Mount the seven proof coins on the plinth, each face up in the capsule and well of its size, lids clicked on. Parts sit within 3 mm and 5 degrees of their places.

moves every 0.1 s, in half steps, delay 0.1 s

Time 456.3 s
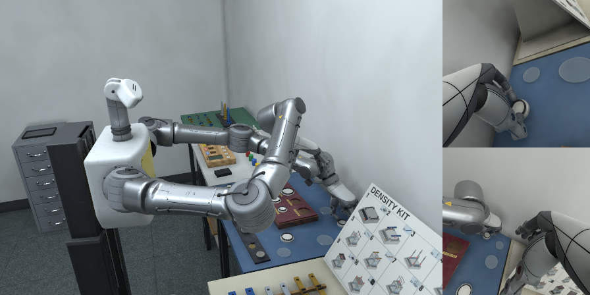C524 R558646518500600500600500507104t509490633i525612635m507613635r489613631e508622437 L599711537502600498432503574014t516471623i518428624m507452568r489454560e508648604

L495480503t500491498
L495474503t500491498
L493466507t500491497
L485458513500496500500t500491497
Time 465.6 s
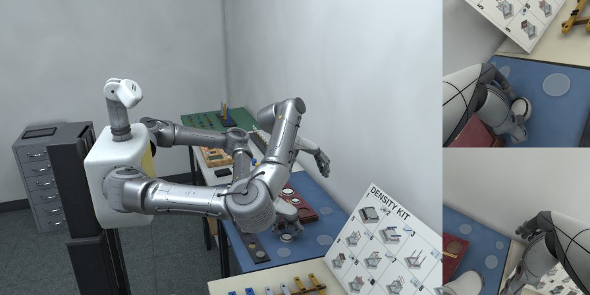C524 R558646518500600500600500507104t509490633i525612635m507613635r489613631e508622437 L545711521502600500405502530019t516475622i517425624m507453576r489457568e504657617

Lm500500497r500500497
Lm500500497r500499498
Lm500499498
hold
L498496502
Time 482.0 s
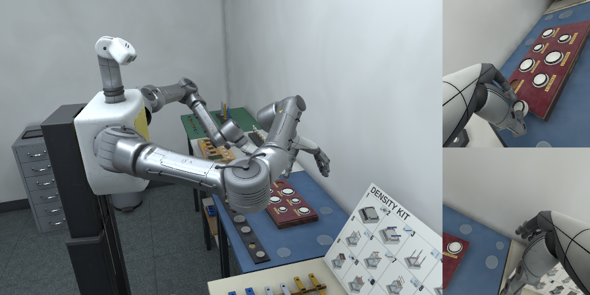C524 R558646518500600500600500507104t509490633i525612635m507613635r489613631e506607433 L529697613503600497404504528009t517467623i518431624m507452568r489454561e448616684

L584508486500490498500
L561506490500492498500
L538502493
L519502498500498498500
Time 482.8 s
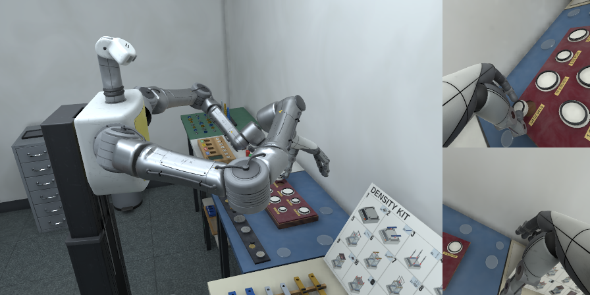C524 R558646518500600500600500507104t509490633i525612635m507613635r489613631e506607433 L550699610504600497402505520009t517466623i518431624m507452568r489454561e463620675

L500508490502500498500
L502518482
L501524484502500498500
L500522492
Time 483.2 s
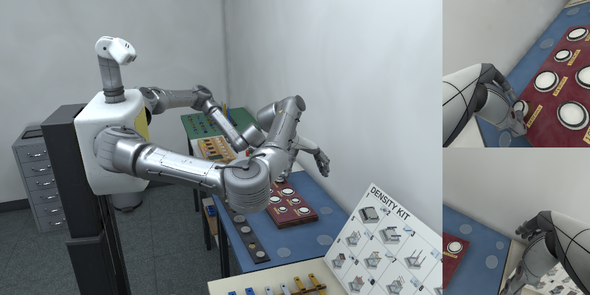C524 R558646518500600500600500507104t509490633i525612635m507613635r489613631e506607433 L551700608505600498402505520009t517466623i518431624m507452568r489454561e464623674

L499516496
L498508498
L498504500
L498502500
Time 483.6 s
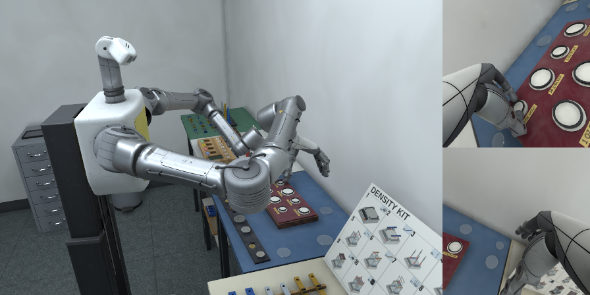C524 R558646518500600500600500507104t509490633i525612635m507613635r489613631e506607433 L551704607505600499402505520009t517466623i518431624m507452568r489454561e464626673

L498502498
hold
hold
hold
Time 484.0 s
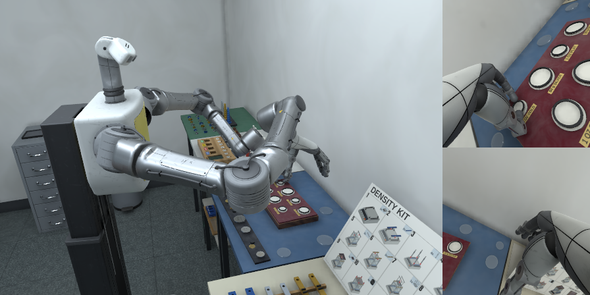C524 R558646518500600500600500507104t509490633i525612635m507613635r489613631e506607433 L551705607505600499402505520009t517466623i518431624m507452568r489454561e464626673

L498498500t500496499i500504499
L498496500t500500501i500501500
L498490500t500501500i500499500
L496484497
L488472489t500502500i500498500
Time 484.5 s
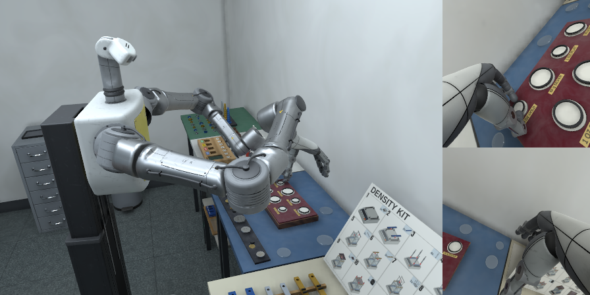C524 R558646518500600500600500507104t509490633i525612635m507613635r489613631e506607433 L551704607505600499402505520009t517467623i518430624m507452568r489454561e464626673

L478466477500502500500t499505500i499496500m500501505r500502505
L458464453500506500500t499508499i499493499m500502508r500501506
L439470429500508502500t499510499i499491499m500502508r500501506e509494496
L427478416500508502500t499509500i499492500m500500507r500501506e514506489
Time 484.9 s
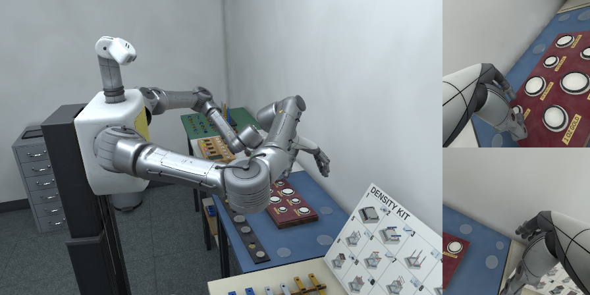C524 R558646518500600500600500507104t509490633i525612635m507613635r489613631e506607433 L545698601505600499403505522017t516473622i517425624m507454574r489455565e464624674

L425486414500510502500t499506500e518516483
L425496414500510502500m500499503r500501503e519528477
L427500414498510502500e520536471
L427506414497510504500r500500501e523542466
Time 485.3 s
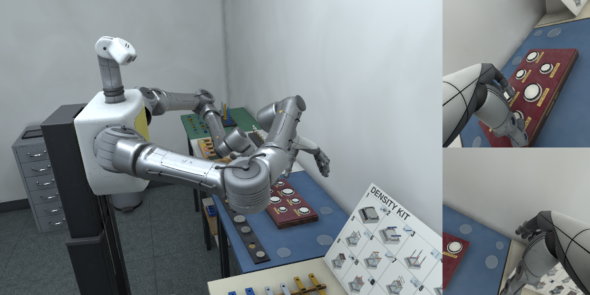C524 R558646518500600500600500507104t509490633i525612635m507613635r489613631e506607433 L530695583504600498404505528028t515480622i516418624m507453579r489457571e466627671

L425512414497510504500e524548460
L427514414500508502500e525552454
L429516417500508502500e524556450
L432518421500510502500e520554449
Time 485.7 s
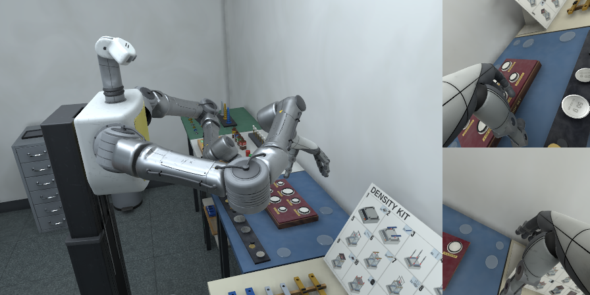C524 R558646518500600500600500507104t509490633i525612635m507613635r489613631e506607433 L516698565503600497406504534028t515480622i516418624m507453580r489457571e471636664

L440518431498508502500e518548452
R498498500 L455514448498506502500
L470508468
L483504482500502500500
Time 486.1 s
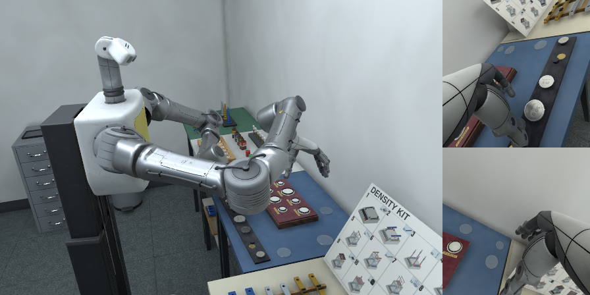C524 R558646518500600500600500507104t509490633i525612635m507613635r489613631e506607433 L505701553502600496408503539028t515480622i516418624m507453580r489457571e474647654

L490502490
hold
hold
hold
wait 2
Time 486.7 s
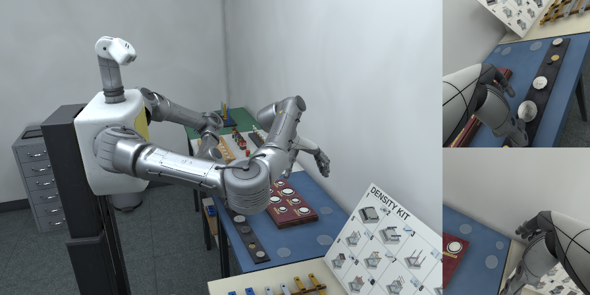C524 R558646518500600500600500507104t509490633i525612635m507613635r489613631e506607433 L504702551502600496408503539028t515481622i516418624m507453580r489457571e475649652

L498498502
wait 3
L497512495
L498524489
L496530489
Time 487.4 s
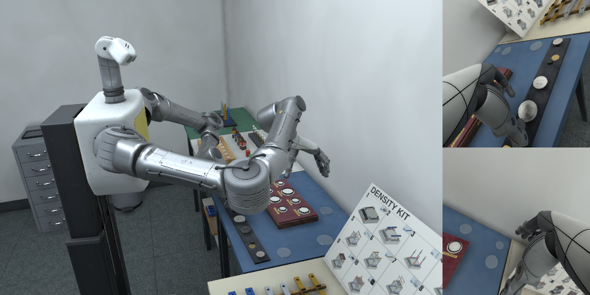C524 R558646518500600500600500507104t509490633i525612635m507613635r489613631e506607433 L504703551502600496408503539028t515481622i516418624m507453580r489457571e474649652

L497526495
L498520500
L498512500
L498508500
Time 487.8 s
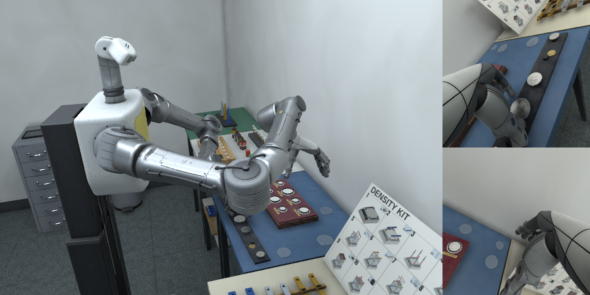C524 R558646518500600500600500507104t509490633i525612635m507613635r489613631e506607433 L503708549502600496408503539028t515481622i516418624m507453580r489457571e473653650

L498504500
L498502500
hold
hold
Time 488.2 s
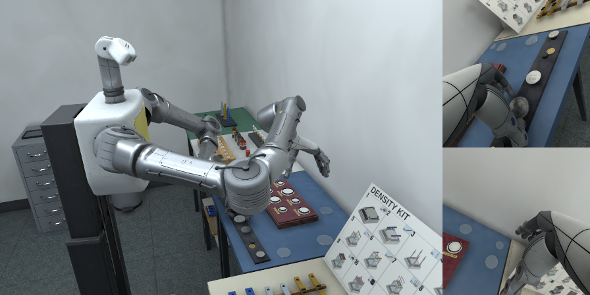C524 R558646518500600500600500507104t509490633i525612635m507613635r489613631e506607433 L504710549502600496408503539029t515481622i516418624m507453580r489457571e472654650

hold
Lt500497500i500504500
L496498499t501494500i501507500
L496498497t502491500i501506500
Lt501496500i501506500
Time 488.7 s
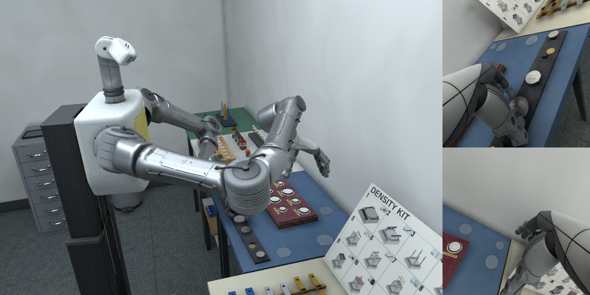C524 R558646518500600500600500507104t509490633i525612635m507613635r489613631e506607433 L503710549502600496408503539022t515477622i517423624m507453580r489457571e472654650

Lt500501500i500502500
Lt500496499i501506498m500500499r500500499
Li501506497m500500497r500500497
Lt500492498i501508497m500500496
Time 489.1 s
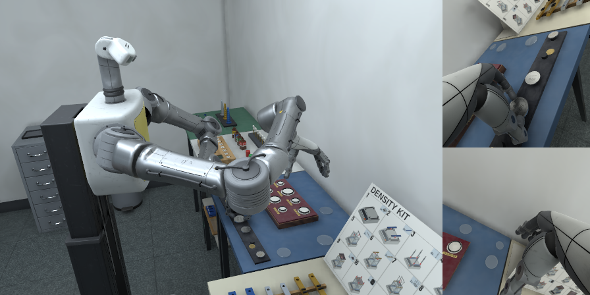C524 R558646518500600500600500507104t509490633i525612635m507613635r489613631e506607433 L503710549502600495408503539021t515476622i517425624m507453579r489457571e472654650

Lt501491498r500500497
Lt501490498i501509497m500500497r500500497
Lt501489498i502510497m500500497
Lt501489498i502511497r500499498
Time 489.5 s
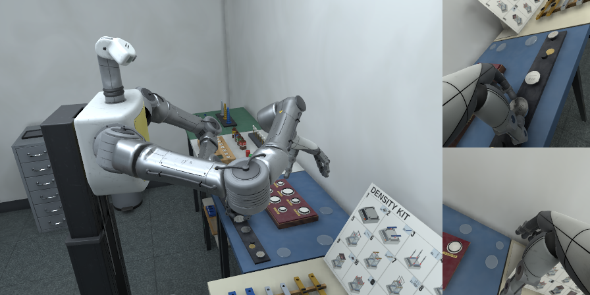C524 R558646518500600500600500507104t509490633i525612635m507613635r489613631e506607433 L503710549502600496408503539021t515476622i517425624m507453575r489456567e472654650

Lt501488497i502512496m500499498r500499498
L498498502t501487497i502513496m500499498r500499498
L498496502t501487497i502514495r500499498
Lt501486497m500500498r500499498
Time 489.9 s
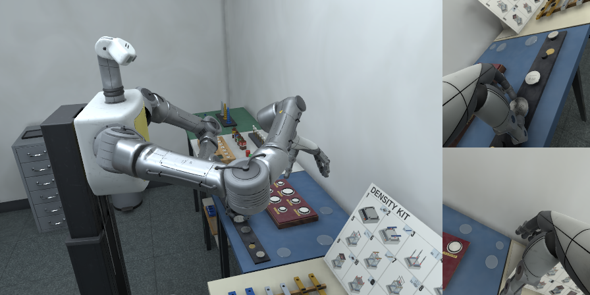C524 R558646518500600500600500507104t509490633i525612635m507613635r489613631e506607433 L503710549502600496408503539021t515476622i518425624m507452572r489455564e472654650

L500494500t501485496i502515494
L498490500t501484496i502516494m500500498r500499498
L498486500t501487496i502513495m500499498e510486500
L498482502t501492498i501509497m500499498r500499498
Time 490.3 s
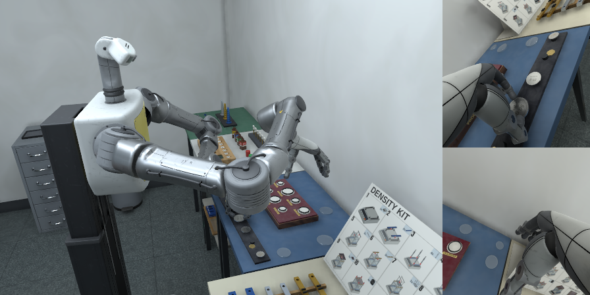C524 R558646518500600500600500507104t509490633i525612635m507613635r489613631e506607433 L503708549502600495408503540021t515476623i517425624m507452570r489454562e473654650

L500478502
L505472505m500500499
L512466511
L526462523502498500500
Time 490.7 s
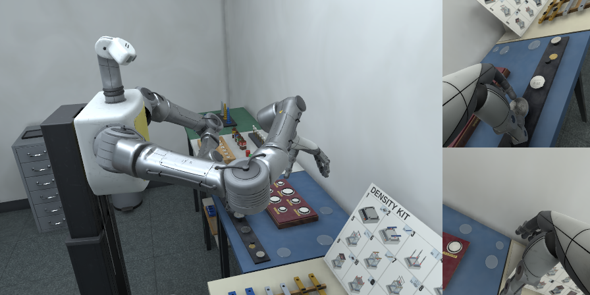C524 R558646518500600500600500507104t509490633i525612635m507613635r489613631e506607433 L504704550502600495408503539021t515476623i517425624m507451568r489453560e474651651

L542462537502494500500
L559466550502492500500e505444536
L572474559502492500500e500442539
L579482565502490500500e497446538
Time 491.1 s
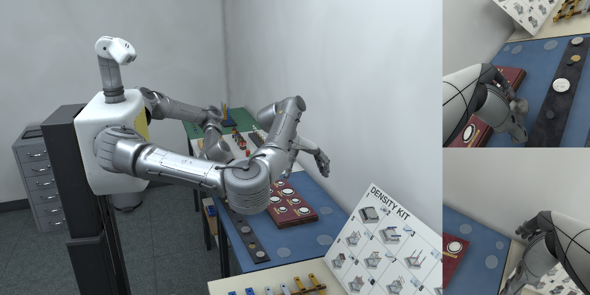C524 R558646518500600500600500507104t509490633i525612635m507613635r489613631e506607433 L514697558502600497407503536021t515476623i517425624m507451568r489453560e476642656

L583492567502490500500t501490497i502510496e497454528
L583498567502490500500t501488497i502512496e495460526
L583502567500490498500t501486496i502514495e494470519
L583504565500490498500t501485496i502515494e497474514
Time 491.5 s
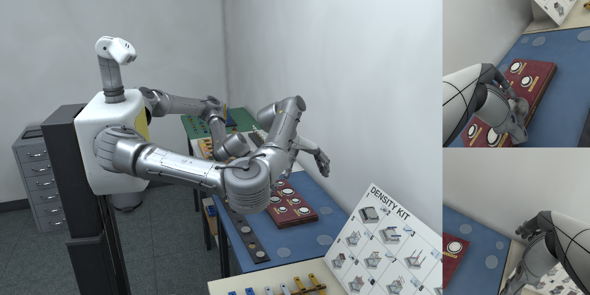C524 R558646518500600500600500507104t509490633i525612635m507613635r489613631e506607433 L531696572500600498404501530021t515476622i517425624m507451568r489453560e475632662

L581508565502490498500t502483495i503517493
L577508562502490498500t502482495i503518493
L568510556502492498500t502482495
L552506545502494498500t502482495
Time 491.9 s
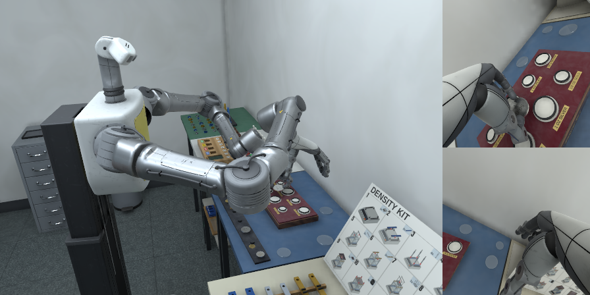C524 R558646518500600500600500507104t509490633i525612635m507613635r489613631e506607433 L548698585501600499403501523021t515475622i517425624m507451568r489453560e474628664

L535504529502496498500t502482495
L521502516500496498500t502482495
L511500508t501487497i502513495
L503500505t501492498i501509497m500500499
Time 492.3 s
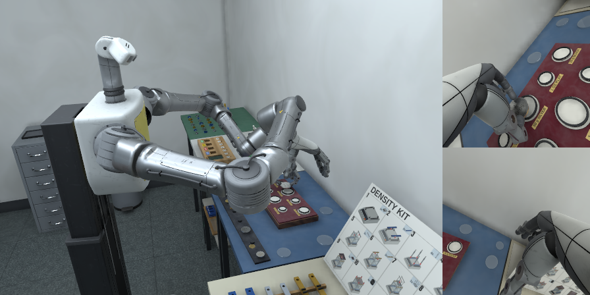C524 R558646518500600500600500507104t509490633i525612635m507613635r489613631e506607433 L555699591501600500402501520021t515475623i517425624m507451568r489453560e475627664

hold
L498498500
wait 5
L496498497
hold
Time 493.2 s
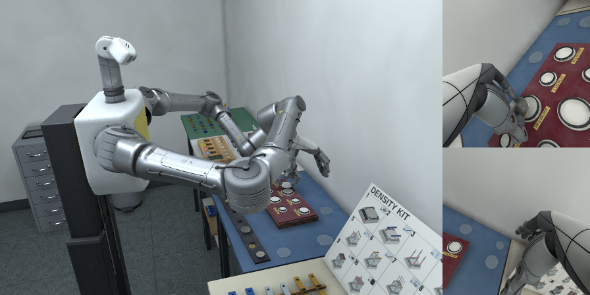C524 R558646518500600500600500507104t509490633i525612635m507613635r489613631e506607433 L556699592502600500402502520021t515476623i517425624m507451567r489453560e475627664

hold
hold
L502504490
L503510482
L503514482e516508483
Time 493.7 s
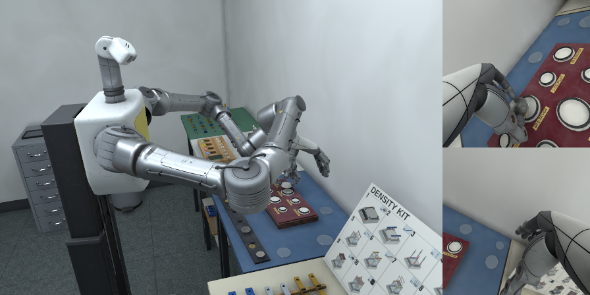C524 R558646518500600500600500507104t509490633i525612635m507613635r489613631e506607433 L556700591502600500402502520021t515476623i517425624m507451567r489453560e475628664

L500514490
L499510496500500500500
L498508500
L498506502
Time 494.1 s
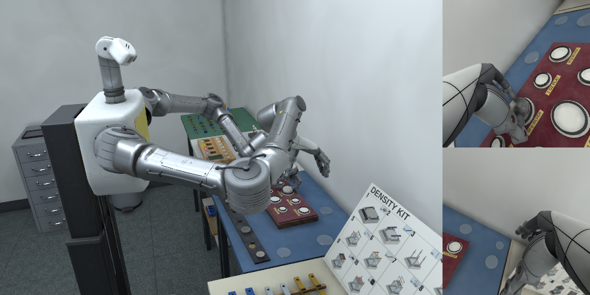C524 R558646518500600500600500507104t509490633i525612635m507613635r489613631e506607433 L557703588501600500402501520021t515476623i517425624m507451567r489453560e477629662

hold
L498500500
hold
hold
hold
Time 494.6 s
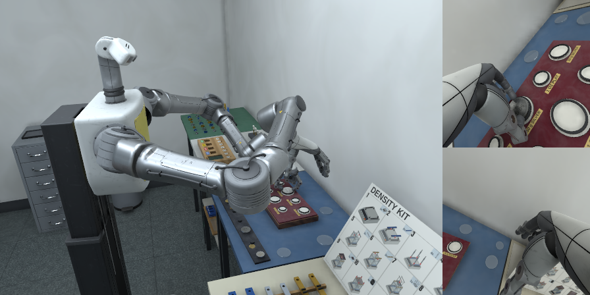C524 R558646518500600500600500507104t509490633i525612635m507613635r489613631e506607433 L557704588501600500402501520021t515476623i517425624m507451567r489453560e477630661

Lt501496499i501504499
Lt500500501i500501500
Lt500501500i500499500
hold
Lt500503500i500496500m500501503r500501503
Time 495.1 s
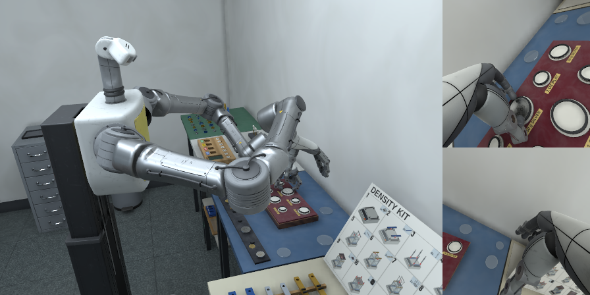C524 R558646518500600500600500507104t509490633i525612635m507613635r489613631e506607433 L557704588501600500402501520022t515476623i517425624m507451567r489453560e477630661

Lt500501500m500501506r500502506
Li500498499m500500508r500503507
Lm500500507r500502507
L496498499m500500506
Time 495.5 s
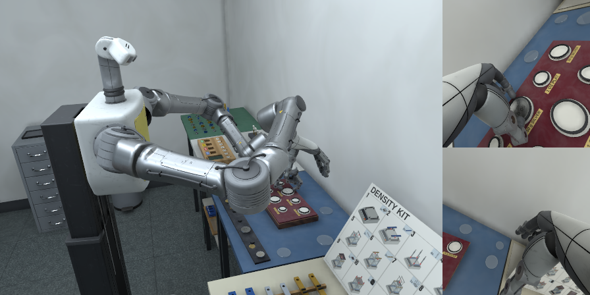C524 R558646518500600500600500507104t509490633i525612635m507613635r489613631e506607433 L557704588501600500402501520024t515477623i517421624m507452574r489456567e477630661

L494498499m500501505r500500503
L494498501
L492498500r500500501
L492498500
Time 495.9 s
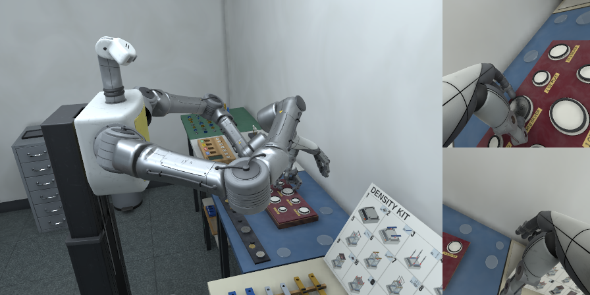C524 R558646518500600500600500507104t509490633i525612635m507613635r489613631e506607433 L556704589501600500402501520024t515477623i517421623m507453580r489456571e477630662

L492498500
hold
hold
L498498500
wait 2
L500494500
L500488498
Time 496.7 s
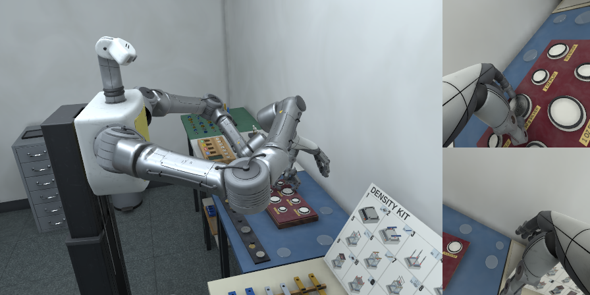C524 R558646518500600500600500507104t509490633i525612635m507613635r489613631e506607433 L555704589501600500402501520024t515477623i517421623m507453580r489457571e476630662

L495480495
L486474487500502500500
L467470463500504500500
L445470438500506500500
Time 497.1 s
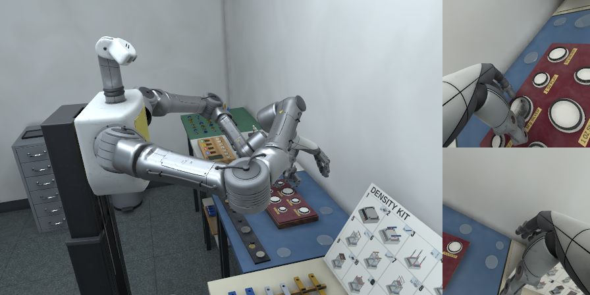C524 R558646518500600500600500507104t509490633i525612635m507613635r489613631e506607433 L554701588501600500402501520024t515477623i517421623m507453580r489457571e476628663

L430474419498508500500
L425480414498510500500e517514477
L425490414498510502500e520520469
L425498414498510502500e522528462
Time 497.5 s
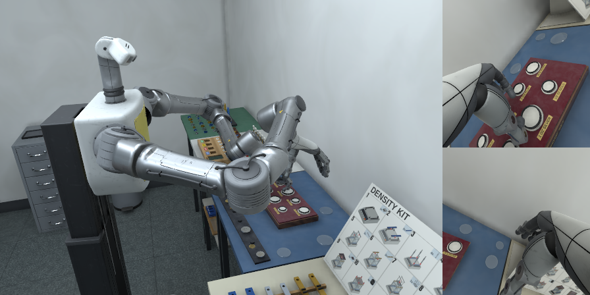C524 R558646518500600500600500507104t509490633i525612635m507613635r489613631e506607433 L542696573502600499403502525024t515477623i517421623m507453580r489457571e478631660

L423506414498510502500e519540455
L423510414498510500500e520542451
L423514414498510500500
L425516416498510500500
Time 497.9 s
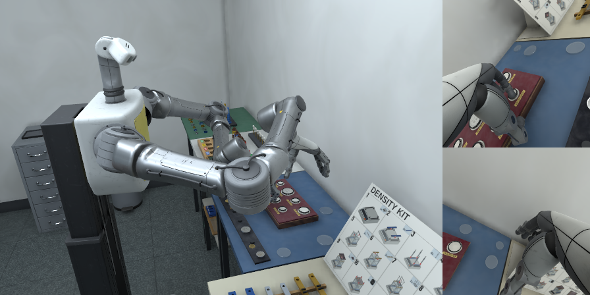C524 R558646518500600500600500507104t509490633i525612635m507613635r489613631e506607433 L527697555502600497405502532024t515477623i517421623m507453580r489457571e482638652

L428518421500510500500
L437518428500508500500
L453514448498506502500e507528454
L470510466e505514473
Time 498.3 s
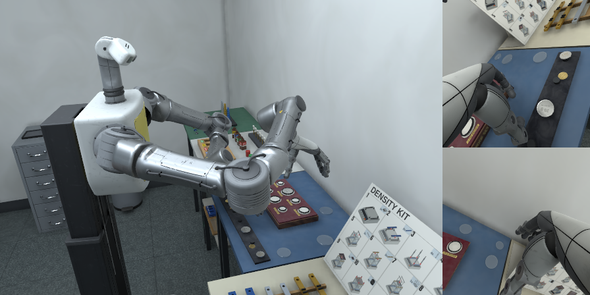C524 R558646518500600500600500507104t509490633i525612635m507613635r489613631e506607433 L513700539502600497408503538024t515477623i517421623m507453580r489457571e484648639

L481506482
L487502491500502500500
hold
L498498500
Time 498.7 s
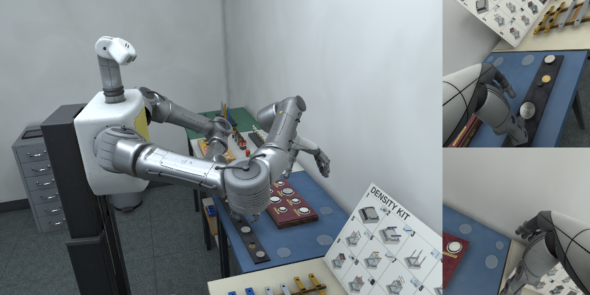C524 R558647518500600500600500507104t509490633i525612635m507613635r489613631e506607433 L508702534501600496408503539024t515477623i517421623m507453580r489457571e485651635

hold
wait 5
L500500502
hold
L498498502
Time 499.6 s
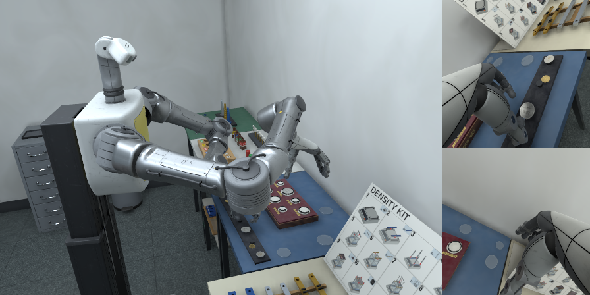C524 R558646518500600500600500507104t509490633i525612635m507613635r489613631e506607433 L508702534501600496408503540024t515477623i517421623m507453580r489457571e485651635

hold
L498500500t500499499i500501500
L499512496t500497499i500502500
L498524489t500499499i500501500
L498528491
L497526495t500501500
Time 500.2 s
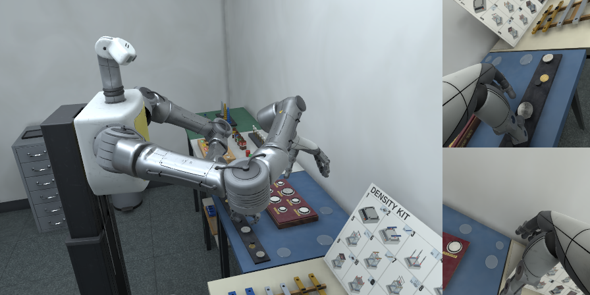C524 R558646518500600500600500507104t509490633i525612635m507613635r489613631e506607433 L508705533501600496408503540021t515475622i517423623m507453580r489457571e484652634

L498520500
L498514500
L498508500
L498504500
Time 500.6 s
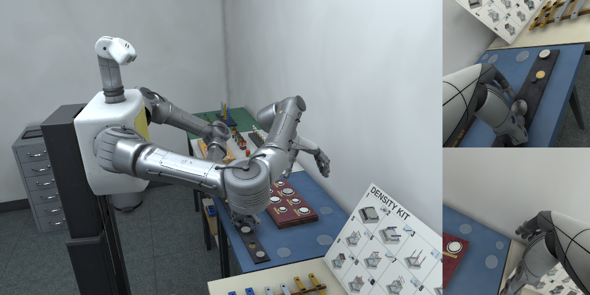C524 R558646518500600500600500507104t509490633i525612635m507613635r489613631e506607433 L508709532501600496408503540022t515476622i517423623m507453580r489457571e483655633

hold
L498500502
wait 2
Lt500499500i500501500
Lt501495500i501505500
Lt501492500i501508500
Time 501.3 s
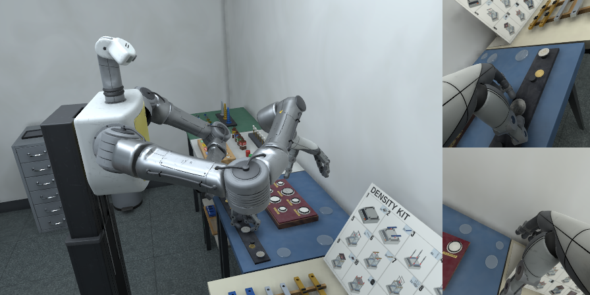C524 R558646518500600500600500507104t509490633i525612635m507613635r489613631e506607433 L508710532501600496408503540022t515476622i517423623m507453580r489457571e482656633

Lt500496500i500504500
Lt500496500i500504499m500500499r500500499
Lt501490497i502510496m500500497r500500497
Lt501484495i503515493m500500496
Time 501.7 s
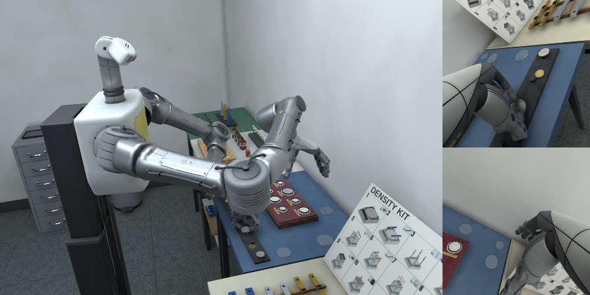C524 R558646518500600500600500507104t509490633i525612635m507613635r489613631e506607433 L508710532501600496408503540014t516471622i518428623m507453580r489457571e482656633

Lt501484495i503516493r500500497
Lt501483495m500500497r500500497
Lt501483495i502517493m500500497r500500497
Lt501483495m500500497r500500497
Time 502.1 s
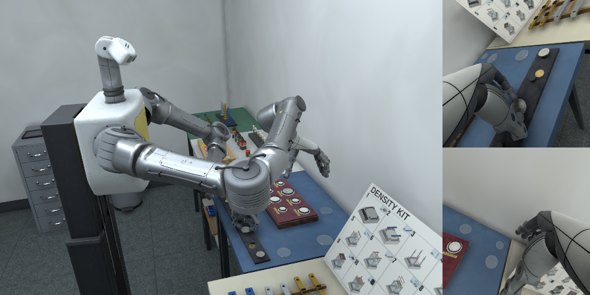C524 R558646518500600500600500507104t509490633i525612635m507613635r489613631e506607433 L508710532501600496408503540014t516471622i518428623m507453576r489456567e482656633

Lt501483495i503517493m500500497r500499497
Lt501483495m500500497r500499497
Lt501483495m500500497r500499497
Lt501483494m500500497r500499498
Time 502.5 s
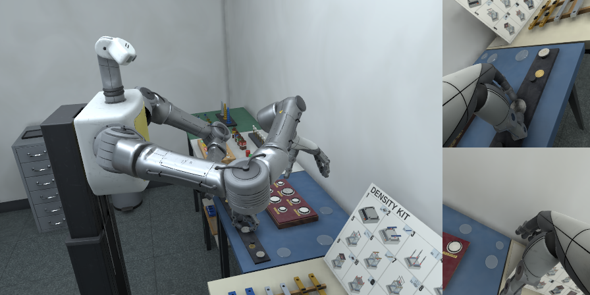C524 R558646518500600500600500507104t509490633i525612635m507613635r489613631e506607433 L508710532501600496408503540014t516471623i518428624m507453572r489456563e482656633

L498498502t501483494m500499498r500499498
L498496502t501483494m500499498r500499499
Lt501483494m500499499r500499499
L498494500t501483494m500499499
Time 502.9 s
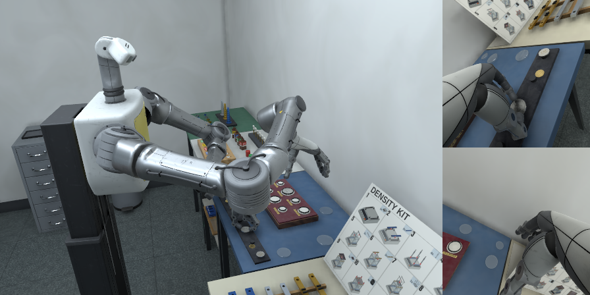C524 R558646518500600500600500507104t509490633i525612635m507613635r489613631e506607433 L508710532501600496408503540014t516470623i518428624m507452569r489454561e482656633

L498492500t501483494
L498488500t501483494
L498486502t501483494
L500480502t501483494e510484502
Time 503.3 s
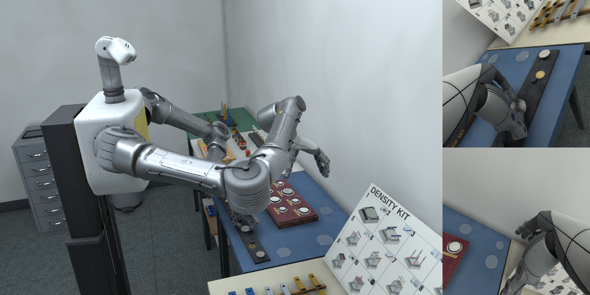C524 R558646518500600500600500507104t509490633i525612635m507613635r489613631e506607433 L508708532501600496408503540015t516470623i518428624m507451568r489454560e483655633

L501474504t501483494e514480503
L509466506500498500500t501483494e515476505
L522460512t501483494
L549458522502494500500t501483494
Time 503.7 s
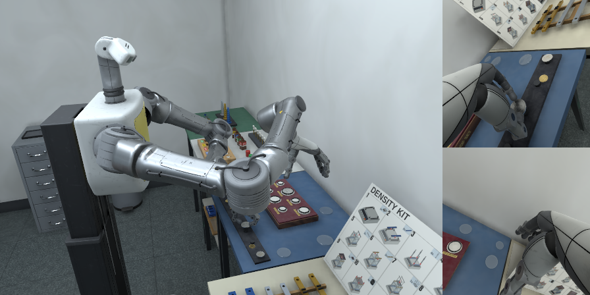C524 R558647518500600500600500507104t509490633i525612635m507613635r489613631e506607433 L509704532501600496408503540015t516470623i518428624m507451568r489454560e485652634

L569462530502492500500t501483494
L589472536502490500500t501483494e517454520
L600482540502490498500t501483494e515454517
L604492541502488498500t501483494e512464513
